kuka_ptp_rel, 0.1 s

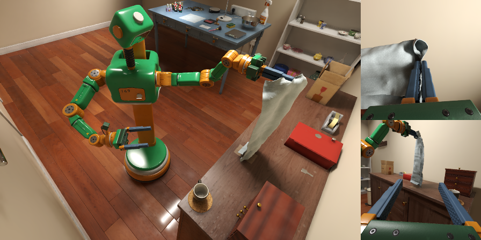R joints 70 27 -83 77 9 41 -115, 423 105 939, 6 98 20, 100 -6 0, 80. L joints 121 74 -61 67 34 -58 -70, 404 600 1221, 71 70 6, -6 -2 100, 3. Torso joints 636. Camera 908 200 1554, -69 6 -72, 4 100 5

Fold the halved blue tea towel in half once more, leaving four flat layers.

L: PTP_REL {A1 1.32, A2 2.47, A3 1.27, A4 3.15, A5 1.29, A6 -2.86, A7 -2.09}
L: GRIP(0.4)
